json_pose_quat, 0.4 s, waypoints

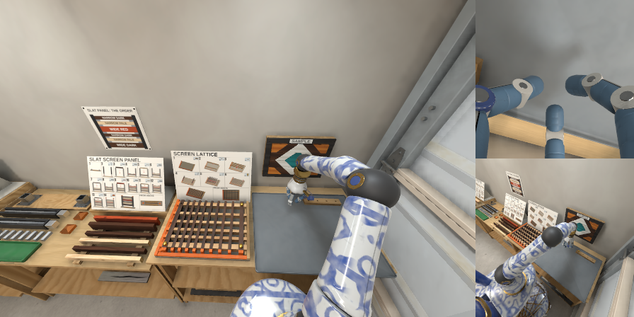R 577 -113 74, -1 1 -100, 10 99 1, 25, tips 0 -20 146, 18 10 146, -18 10 146. Base. Camera 27 154 747, 80 3 -60, 4 -100 0
{"arm": {"position": [0.577, -0.113, 0.074], "rotation": [0.003, -0.051, -0.999, -0.005], "gripper": 0.025, "thumb": [0.000, -0.020, 0.146], "index": [0.018, 0.010, 0.146], "middle": [-0.018, 0.010, 0.146]}, "base": [0.000, 0.000, 0.000]}

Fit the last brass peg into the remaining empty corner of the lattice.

{"arm": {"position": [0.617, -0.213, 0.066], "rotation": [0.002, -0.063, -0.998, 0.000]}}
